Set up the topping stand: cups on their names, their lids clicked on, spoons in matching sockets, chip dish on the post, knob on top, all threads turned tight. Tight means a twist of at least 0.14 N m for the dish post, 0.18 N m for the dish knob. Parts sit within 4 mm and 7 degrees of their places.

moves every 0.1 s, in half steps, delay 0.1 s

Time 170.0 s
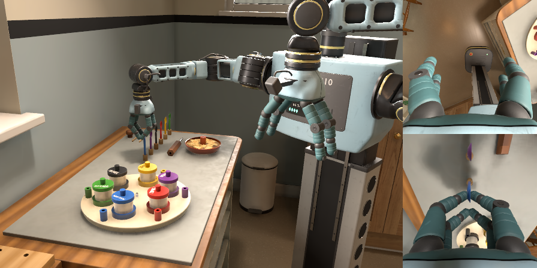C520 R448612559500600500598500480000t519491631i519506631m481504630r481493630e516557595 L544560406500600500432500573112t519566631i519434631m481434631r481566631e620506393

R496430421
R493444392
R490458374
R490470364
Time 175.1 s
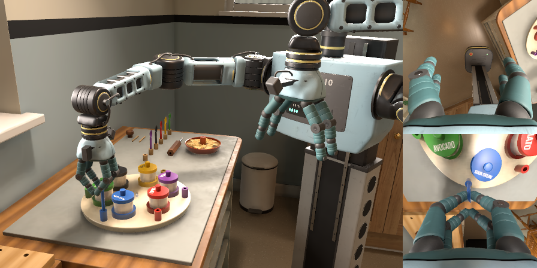C520 R439610449500600500598500480000t519491631i519506631m481504630r481493630e477547516 L545560406500600500432500573112t519566631i519434631m481434631r481566631e620506393

hold
R502508502
hold
hold
hold
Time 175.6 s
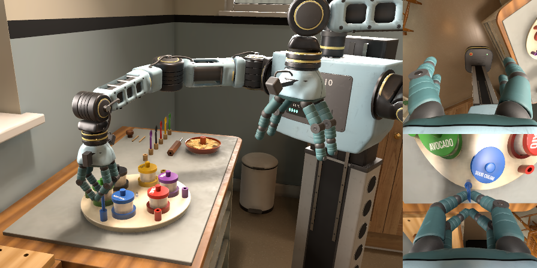C520 R439613449500600500598500480000t519491631i519506631m481504630r481493630e477549515 L545560406500600500432500573112t519566631i519434631m481434631r481566631e620506393

R502500500500498500500t500509496i500485492m500487493r500512494
Rt500503499i500495498m500495498r500504498
Rt500499500i500501500m500501500r500499500
R500500502500498500500t500497500i500503500m500503500r500497500
Rt500495500i500505500m500505500r500495500
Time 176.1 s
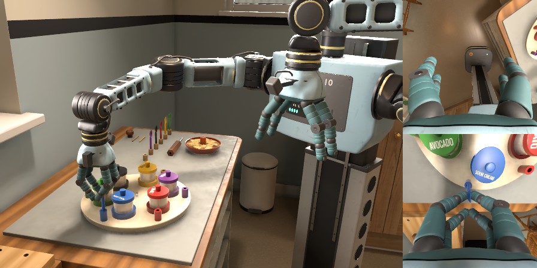C520 R439613449500600500598500481001t519490631i519507631m481504631r481492630e477549515 L545560406500600500432500573112t519566631i519434631m481434631r481566631e620506393

Rt500486500i500515499m500515500r500489500
R502488502t500489500r500489500
R502472502t500494500i500510500m500512500
R503448504i500504500r500495500
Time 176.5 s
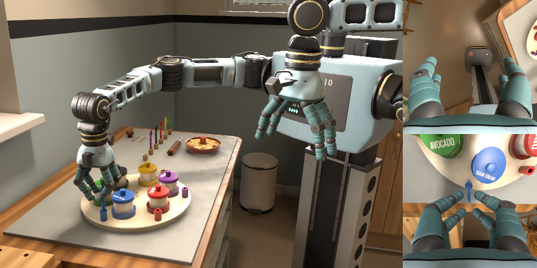C520 R439613449500600500598500481023t519479631i519518631m481515631r481483631e477549515 L545560406500600500432500573112t519566631i519434631m481434631r481566631e620506393

R504430511
R510424543
R514432579e489466585
R518452613e490472619
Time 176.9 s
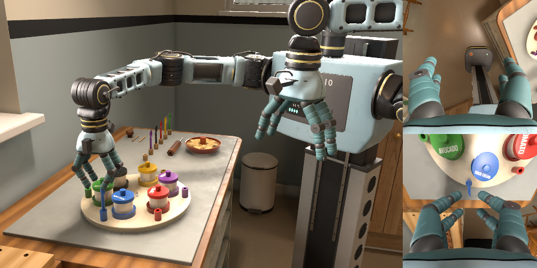C520 R439604451500600500598500481027t519479631i519522631m481521631r481479631e476545518 L545560406500600500432500573112t519566631i519434631m481434631r481566631e620506393

R520472635
R524488646
R524498650
R524504650
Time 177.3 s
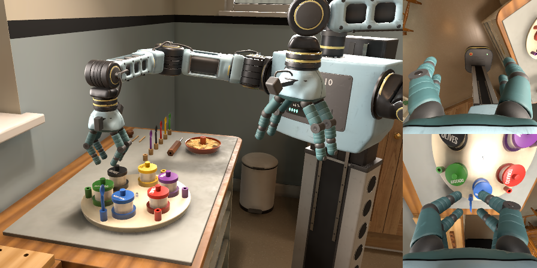C520 R442597470499600500598501481027t519479631i519522631m481521631r481479631e475542539 L545560406500600500432500573112t519566631i519434631m481434631r481566631e620506393

R524506650
R524506650
R524506650
R524506648
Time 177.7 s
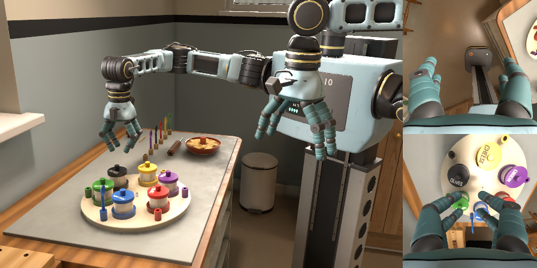C520 R445598494499600500598501481027t519479631i519522631m481521631r481479631e481545562 L544560406500600500432500573112t519566631i519434631m481434631r481566631e620506393

R524506650502502498500
R524504648
R524504650e590536586
R524506650e595538579
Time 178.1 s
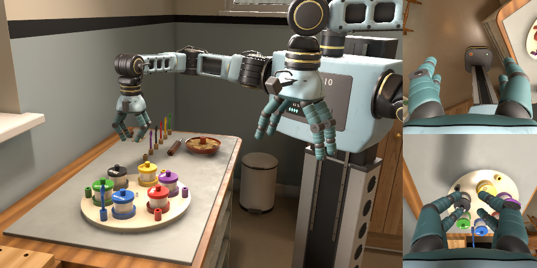C520 R448599518500600499598500481027t519479631i519522631m481521631r481479631e494550580 L544560406500600500432500573112t519566631i519434631m481434631r481566631e620506393

R526506650e595538567
R524506648e595536556
R524506648502500500500
R524506650
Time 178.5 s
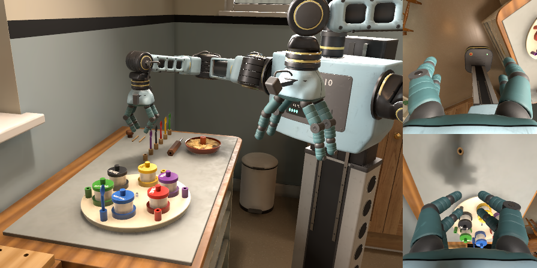C520 R452600542500600499598500480027t519479631i519522631m481521631r481479631e509556592 L544560406500600500432500573112t519566631i519434631m481434631r481566631e620506393

R526506650
R524506650e582496528
R524504650
R525504652
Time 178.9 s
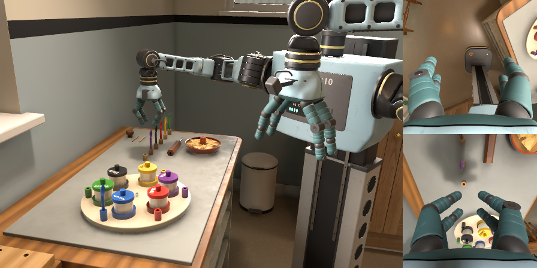C520 R455601566500600499598500480027t519479631i519522631m481521631r481479631e524559598 L544560406500600500432500573112t519566631i519434631m481434631r481566631e620506393

R525504652
R525504652e546496508
R524504650e531502505
R524504650
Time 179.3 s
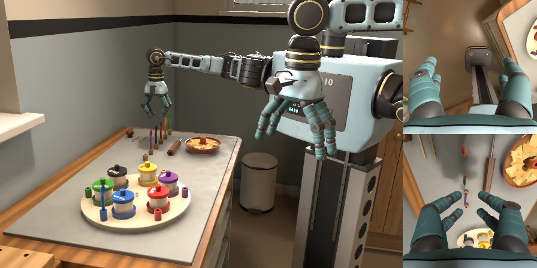C520 R458602590500600499598500480027t519479631i519522631m481521631r481479631e533557600 L545560406500600500432500573112t519566631i519434631m481434631r481566631e620506393

R524506650
R524506648
R525508642
R522512626e484496499
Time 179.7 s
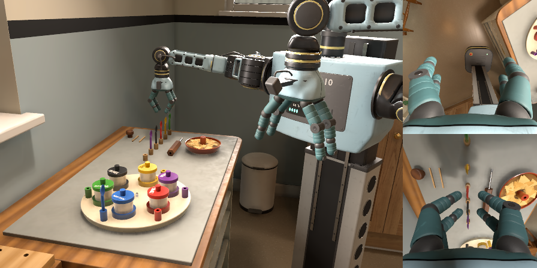C520 R461603614500600499598499480027t519479631i519522631m481521631r481479631e536557601 L544560406500600500432500573112t519566631i519434631m481434631r481566631e620506393

R518518604
R513522573
R510522545
R506518523
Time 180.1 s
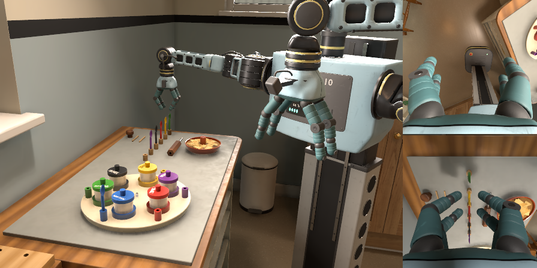C520 R464606632500600499598500480027t519479631i519522631m481521631r481479631e533556600 L545560406500600500432500573112t519566631i519434631m481434631r481566631e620506393

hold
R503504504
hold
R502500502500502500500
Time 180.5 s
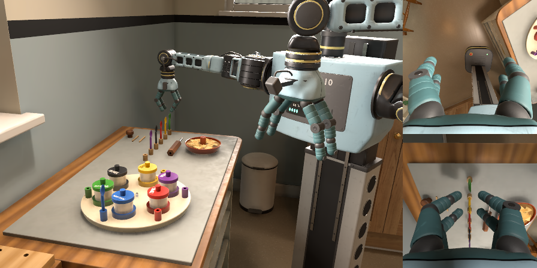C520 R464608635500600500598500480027t519479631i519522631m481521631r481479631e533557600 L545560406500600500432500573112t519566631i519434631m481434631r481566631e620506393

hold
hold
hold
hold
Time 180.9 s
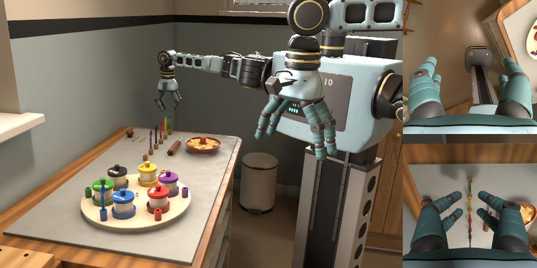C520 R464608635500600500598500480027t519479631i519522631m481521631r481479631e532557600 L545560406500600500432500573112t519566631i519434631m481434631r481566631e620506393

hold
R502498498
hold
R504498497
R504498497
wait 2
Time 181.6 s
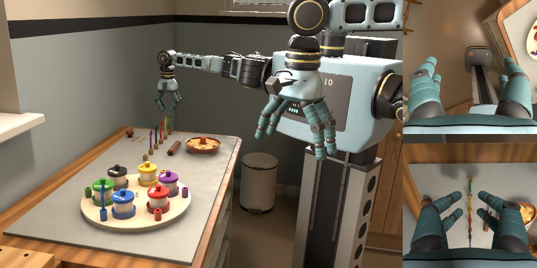C520 R464608635500600500598500480027t519479631i519522631m481521631r481479631e533557600 L544560406500600500432500573112t519566631i519434631m481434631r481566631e620506393

hold
R502510502t500504500i500496500m500496500r500504500
R502524502
R502538502t500504500i500496500m500496500
R502544502t500504500i500496500m500496500r500504500
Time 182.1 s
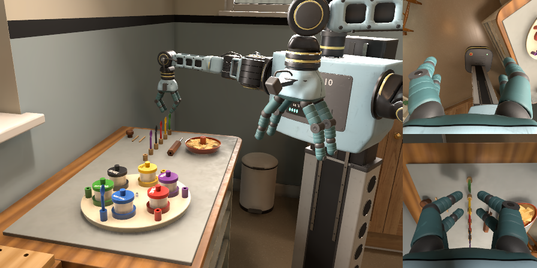C520 R465610635500600500598500480023t519481631i519520631m481519631r481481631e533557600 L545560406500600500432500573112t519566631i519434631m481434631r481566631e620506393

R502540502t500504500i500496500m500496500r500504500
R502530500t500504500i500496500m500496500
R504518499t500504500i500496500m500496500r500504500
Rt500504500i500496500m500496500r500504500
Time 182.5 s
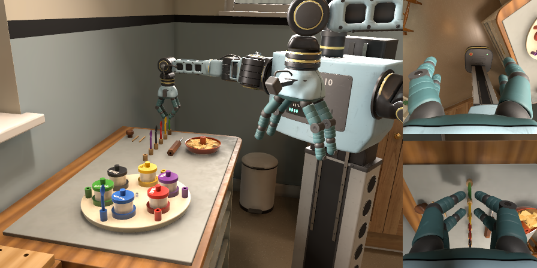C520 R465617635500600500598499480014t519486631i519515631m481515631r481485631e532559600 L544560406500600500432500573112t519566631i519434631m481434631r481566631e620506393

Rt500504500i500496500m500496500
R502500500t500504500i500496500m500496500r500504500
Rt500504500i500496500m500496500r500504500
Rt500504500i500496500m500496500
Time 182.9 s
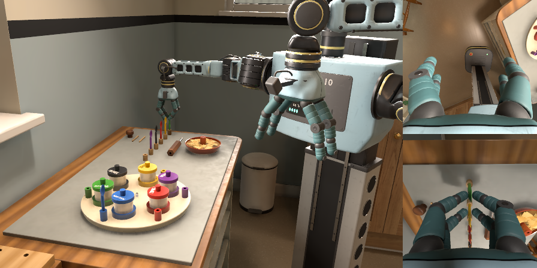C520 R465618635500600500598500480005t519490631i519511631m481511631r481489631e532559600 L545560406500600500432500573112t519566631i519434631m481434631r481566631e620506393

Rt500499500i500501500m500498500r500504500
Rt500499500i500501500m500501500r500504500
hold
Rt500503499i500495499m500496499r500502499
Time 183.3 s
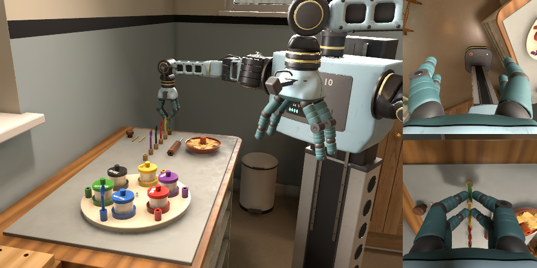C520 R465618635500600500598500480004t519491631i519511631m481508631r481493631e532559600 L545560406500600500432500573112t519566631i519434631m481434631r481566631e620506393

R502492500t500508497i500488495m500488495r500508496
R502480500t500513494i500481491m500481491r500515491
R502460500t500513494i500481490m500482490r500516491e502494500
R502438498r500516491e502490500
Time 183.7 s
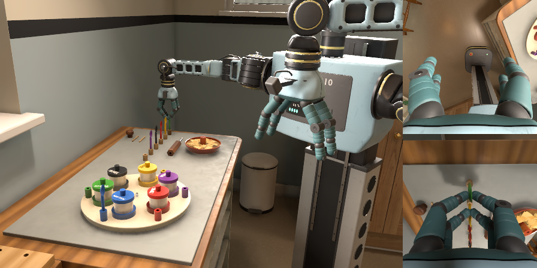C520 R465617635500600500598500480000t519493631i519509631m481506630r481494630e532559600 L544560406500600500432500573112t519566631i519434631m481434631r481566631e620506393

R489426484e492484499
R462428458
R435444432
R415464409
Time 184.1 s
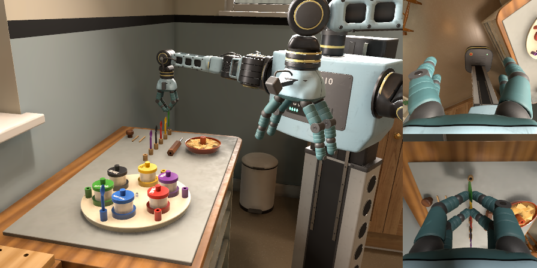C520 R462607633500600500598500479000t519493630i519509631m481505630r481495630e531556600 L545560406500600500432500573112t519566631i519434631m481434631r481566631e620505393

R405480397
R402490391e427494476
R402494391e421498469
R403496389e420498463
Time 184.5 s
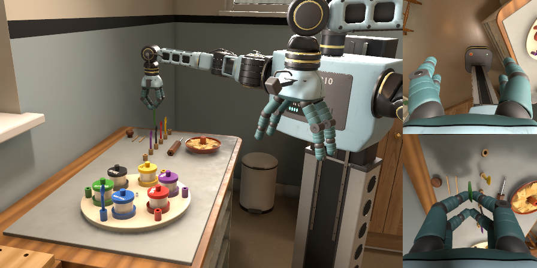C520 R448602618501600500598499480000t519493630i519509631m481505630r481495630e521554598 L544560406500600500432500573112t519566631i519434631m481434631r481566631e620505393

R407496384
R412496381
R416496379
R422498378
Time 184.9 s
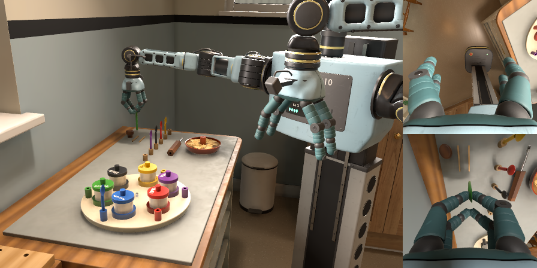C520 R432602599501600500598499480000t519493630i519509631m481505630r481495630e507553591 L544560406500600500432500573112t519566631i519434631m481434631r481566631e620506393

R427498373
R432498370
R438496365
R446496363
